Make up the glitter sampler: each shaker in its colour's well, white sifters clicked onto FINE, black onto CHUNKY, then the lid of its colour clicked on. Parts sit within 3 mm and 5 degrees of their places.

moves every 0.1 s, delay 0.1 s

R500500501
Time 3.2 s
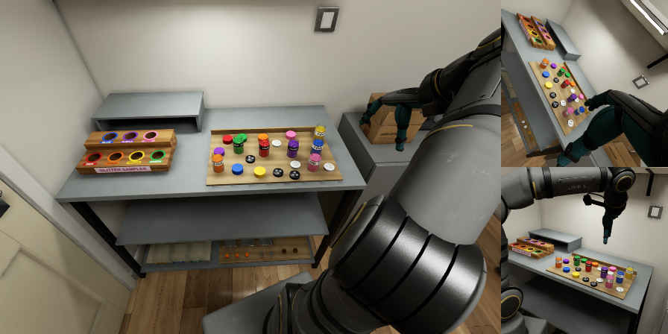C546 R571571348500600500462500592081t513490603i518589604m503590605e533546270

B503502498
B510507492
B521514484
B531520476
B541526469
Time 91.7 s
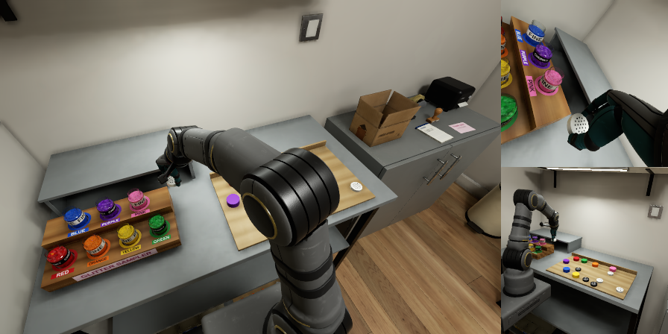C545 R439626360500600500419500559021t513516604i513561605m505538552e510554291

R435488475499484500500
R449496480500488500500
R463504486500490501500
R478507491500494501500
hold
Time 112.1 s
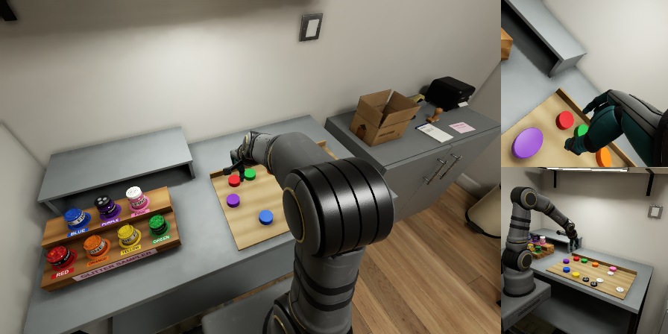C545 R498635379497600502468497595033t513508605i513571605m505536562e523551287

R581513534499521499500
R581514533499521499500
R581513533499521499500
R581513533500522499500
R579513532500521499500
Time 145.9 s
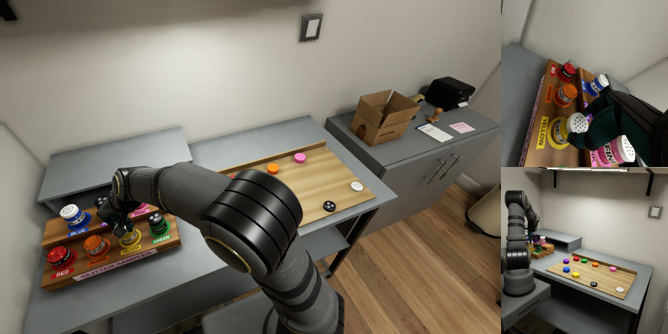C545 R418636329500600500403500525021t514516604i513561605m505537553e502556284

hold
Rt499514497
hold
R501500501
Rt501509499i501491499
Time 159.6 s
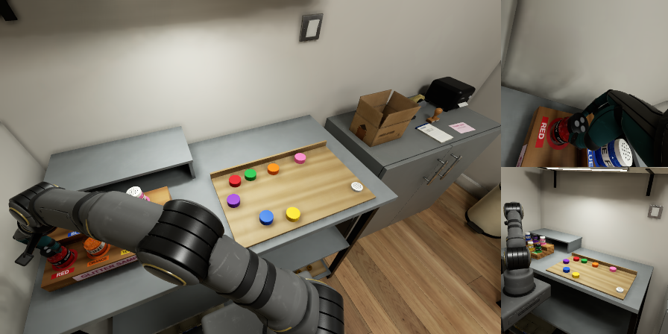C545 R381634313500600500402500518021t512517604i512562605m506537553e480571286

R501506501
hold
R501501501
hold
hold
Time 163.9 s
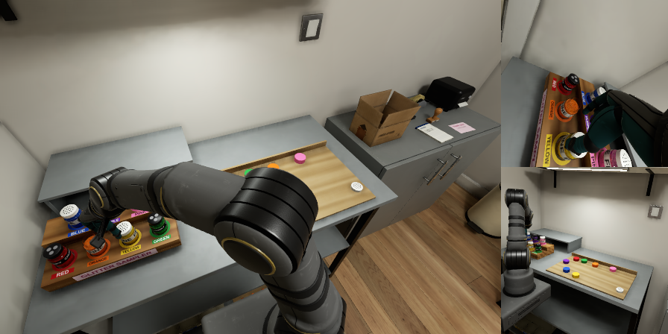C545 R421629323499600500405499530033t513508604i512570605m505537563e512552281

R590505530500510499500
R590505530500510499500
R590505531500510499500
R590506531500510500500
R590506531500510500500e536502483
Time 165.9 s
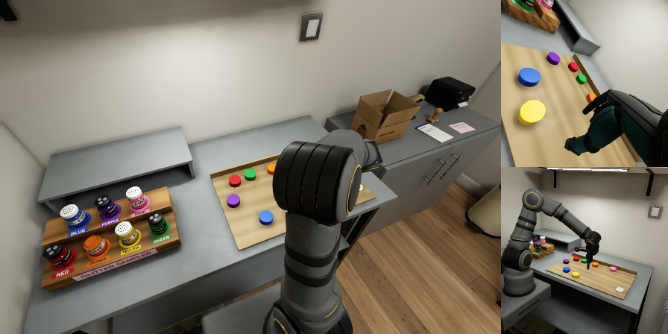C545 R553639367500600500432500574033t513508604i512570605m505537563e522558305

R588514529500510500500e540545558
R584514527500510500500e546546548
R578515525500509500500
R565517520501508500500
R550518516501506499500
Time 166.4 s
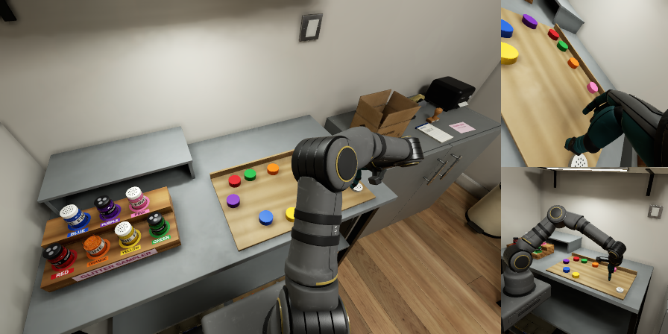C545 R584644377499600499442500581033t513508604i512570605m505537563e538575323

R531515510
R516509506500503499500
hold
hold
hold
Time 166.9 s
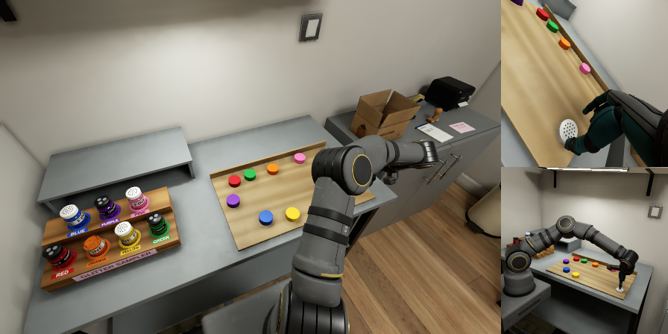C545 R594646381500600500445500583033t513508604i512570605m505537563e544578326

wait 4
R499500500
hold
hold
hold
R500510499
R500520498
R500524498
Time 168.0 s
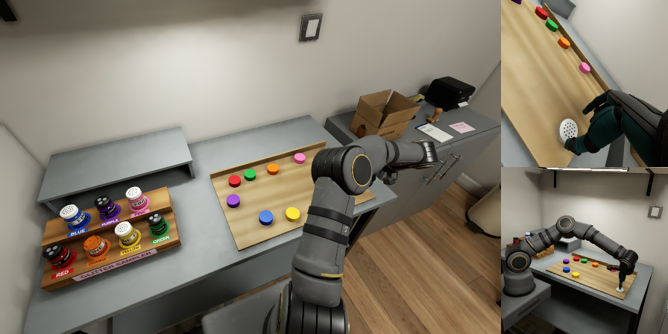C545 R594647381500600500445500584033t513508604i512570605m505537563e544579326

R500521499
R500513500
Rt500503500i500497500
Rt500509500i500491500
R499500500t500512500i500488500
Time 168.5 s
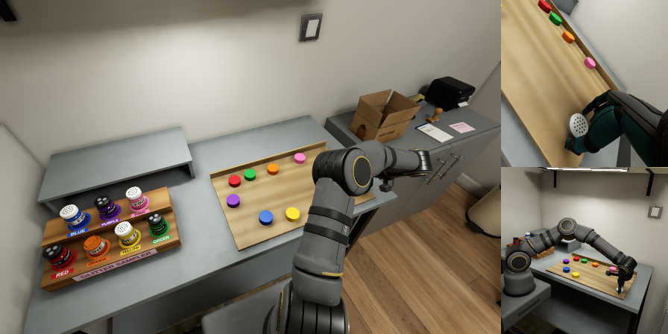C545 R594654381500600500445500584031t513509604i512569605m505537563e545580327

Rt500511500i500488500
Ri500491500
R500500500t500503499i501495499m500500499
R499499500t501508498i502490498m500500497
R492492498500499500500t501513497i503487497
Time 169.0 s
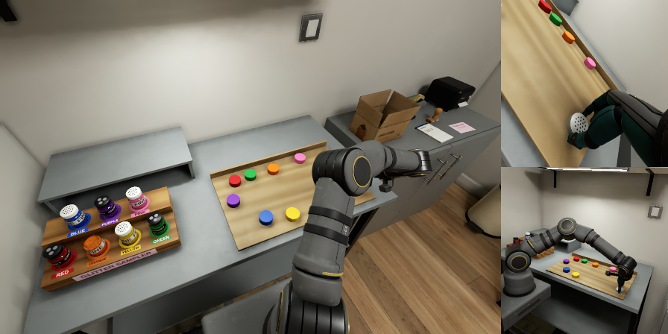C545 R594653381500600500445500584022t513516605i512563606m506537562e545580327

R481484495m500500497e482484495
R462480489500496500500t501515497i502486497m500500497e468473490
R444480483500494500500i501486497e457464483
R429483478500492500500m500500497e451459474
R420484476500491500500e451456464
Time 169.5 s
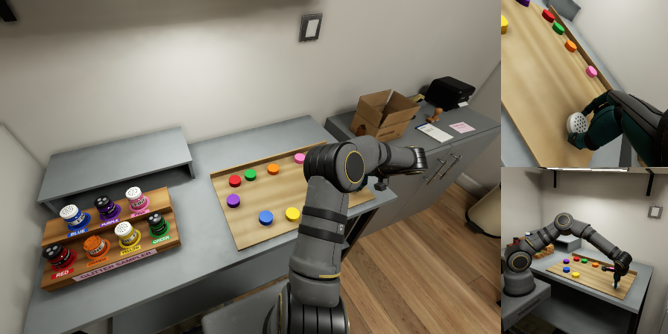C545 R583648377500600500442500582020t513516604i513562605m506537558e534571323

R416485474500490500500e454457455
R414485473500490501500m500500498
R413485473499490501500
R413484473499490501500
R413484473499490501500m500501498
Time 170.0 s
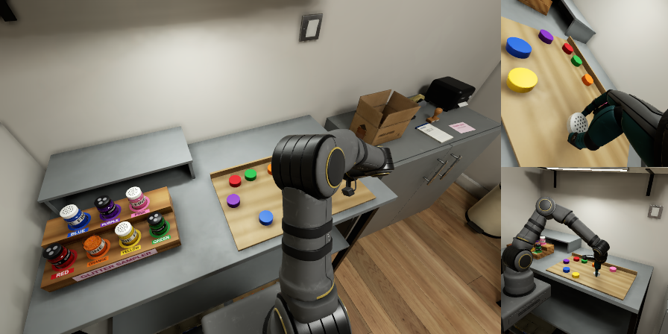C545 R553642368501600501433500574020t513516604i513562605m506537555e521555303

R414484473499489501500
R414486473499489501500
R414486473499489501500
R414485474500490501500
R414484475501490500500
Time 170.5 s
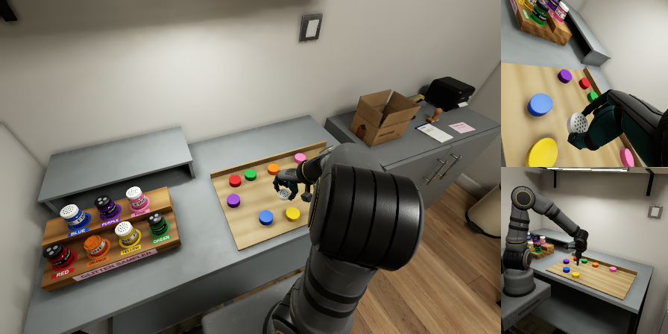C545 R521637358500600499424501565021t513516604i513562605m506538553e535548277

R414484475501490500500
R414485474501490500500
R414486474500490501500
R414488473500490501500
R414489473500490501500
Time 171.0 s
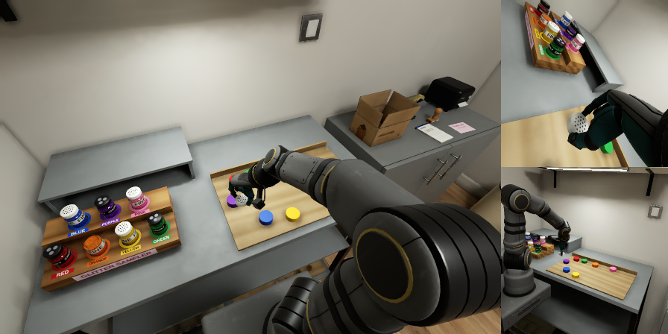C545 R489632348501600500416501554021t513516604i513562605m506538553e537548272

R414491473500490501500
R414492474499490501500
R413493473499490501500
R413495473499490501500
R413496473500490501500
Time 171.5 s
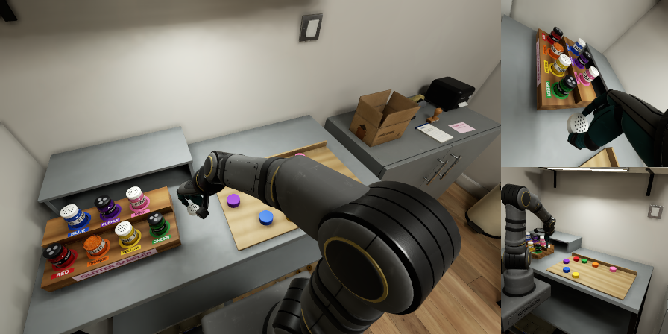C545 R457628338501600500410501543021t513516604i513562605m506538553e527548277

R413497473500490501500
R413498474500490501500
R413500474500490501500
R414501474499491501500
R420503476499491501500
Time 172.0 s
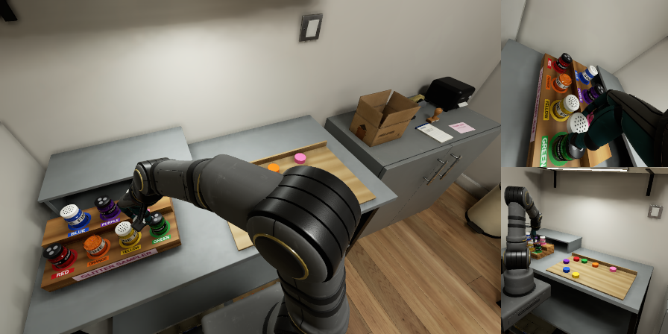C545 R425629328501600500405500532021t513516604i513562605m506538553e508553282

R428504479500492501500
R443508484500493501500
R457512488t502515497e466519502
R474511493500497500500
hold
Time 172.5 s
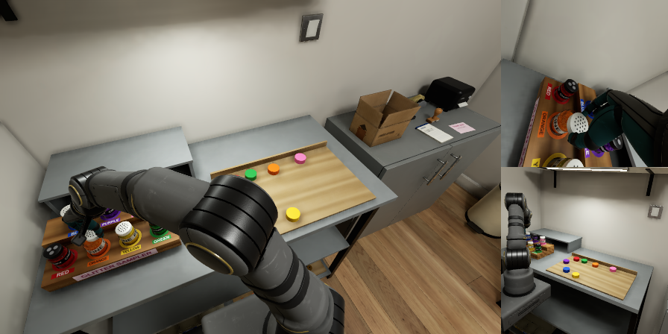C545 R401632321500600500403500523021t513516604i513562605m506538553e493560284

hold
hold
R501500502500500501500
hold
hold
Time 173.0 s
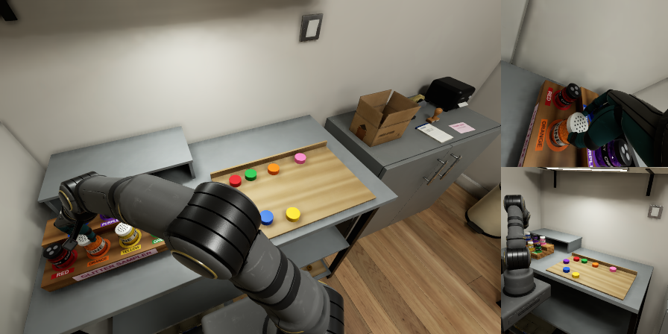C545 R399633320500600500403500522021t514516604i513562605m506538553e492561284

R501499501
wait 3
R502499501
hold
hold
R501499501
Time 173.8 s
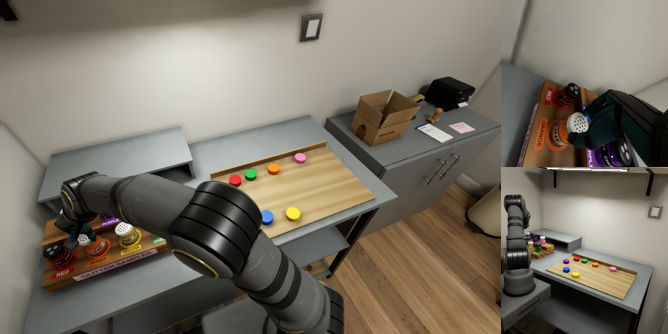C545 R399633321500600500403500522021t514516604i513562605m506538553e492561284

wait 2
R501500501
R502502501
R502504501
R502505501
R502506501
R501507501
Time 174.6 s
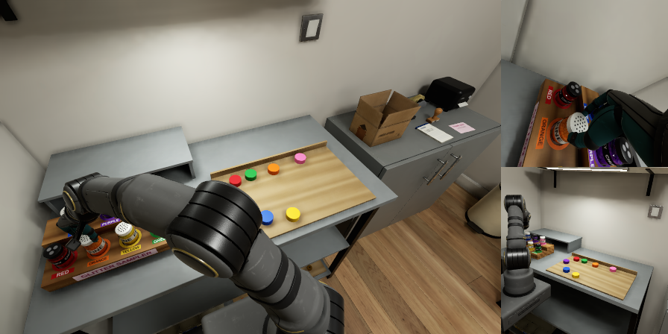C545 R399635321500600500403500522021t514516604i513562605m506538553e492561285

R501506501
hold
hold
hold
hold
Rt501509498i501490498
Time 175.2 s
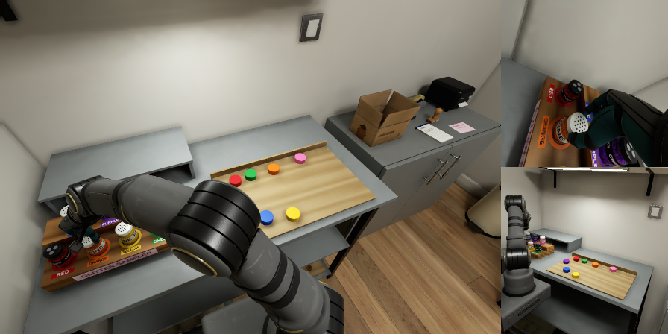C545 R399636321500600500403500522021t514516604i513562605m506538553e491561285

Rt500502500i500498500
Rt500499500i500501500
Rt500499500i500502500
Rt500498500i500502500
Rt500498500i500502500
Rt500496500i500503500
Rt500497500i500503500m500499502
Rt499498500m500500505
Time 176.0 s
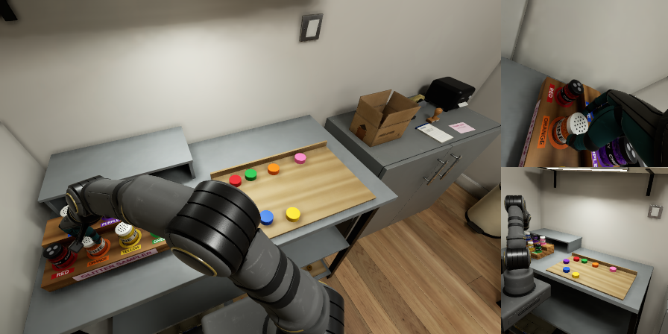C545 R399636321500600500403500522028t514511605i513566606m506537553e491561285

Rm500500505
R501497501t499498500i500502500m500500505
R501491501m500500505
R502485501m500499504
R504484500
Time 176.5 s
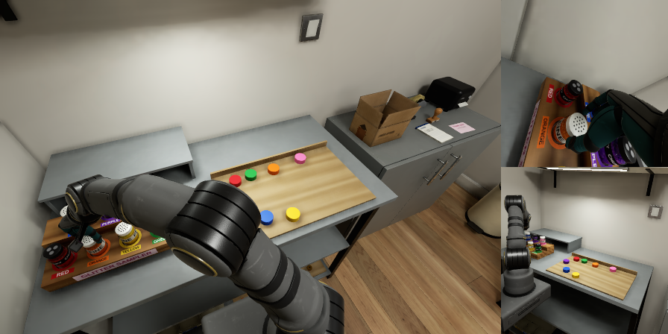C545 R400635321500600500403500522031t513509605i513569606m506537561e492561285

R509487498
R517494496
R523500495
R521504495
R515507497
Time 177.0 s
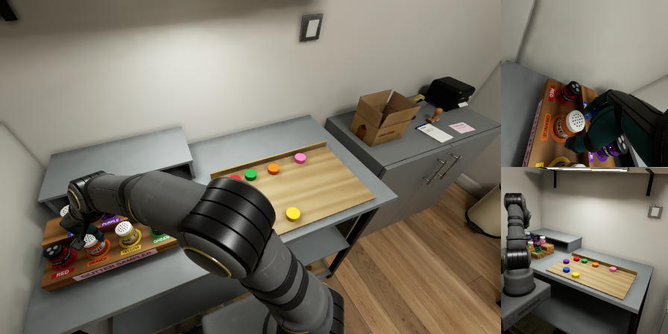C545 R405632319499600500403499522031t513509605i513569605m506536562e497558283

R508512498
R504516500
R502518501
R502520501
R502520501
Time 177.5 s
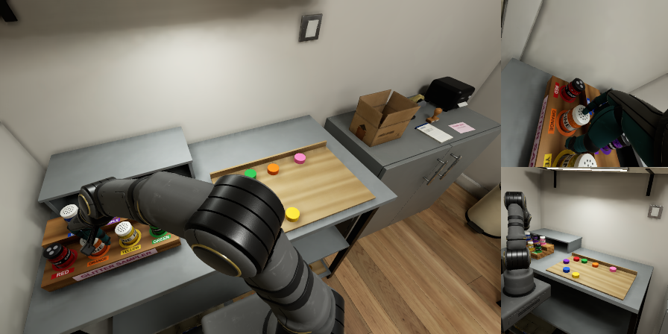C545 R406632319497600501402497522031t513509605i513569605m506536562e498555284

hold
hold
hold
R501505501
R503493502t500498500i500502501
